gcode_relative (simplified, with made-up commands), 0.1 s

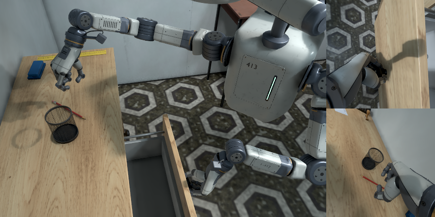R 433 -520 335, 1 0 -100, 100 0 1, 17, tips 17 24 106, 17 70 108, 6 43 74, -10 40 66, -21 39 60. L 404 -80 81, 18 -85 -49, -48 -51 72, 15, tips 18 -29 123, 20 -58 123, 3 -61 125, -12 -56 122, -28 -58 109. Camera 830 117 909, -59 -40 -71, -56 83 0

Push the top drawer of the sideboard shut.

T1 G91 G1 X0.0 Y0.0 Z0.0 A0.0 B0.0 C0.0 S17.4
T2 G91 G1 X13.9 Y-13.7 Z-0.5 A0.0 B0.0 C0.0 S0.8
